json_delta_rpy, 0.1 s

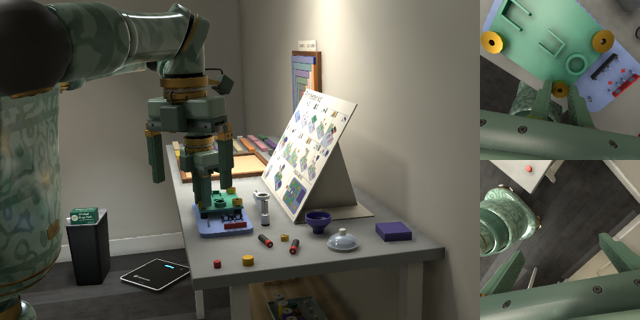R 444 -173 216, 0 0 -100, 89 -46 0, 110. L 422 223 58, 0 1 -100, 57 -82 -1, 24. Base. Camera 532 -935 414, -2 97 -22, 100 0 -5

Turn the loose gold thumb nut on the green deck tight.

{"left": {"position": {"x": 0.0, "y": 0.0, "z": -0.5}, "rotation": {"roll": 0.0, "pitch": 0.0, "yaw": -11.9}, "grip": 0.00}}
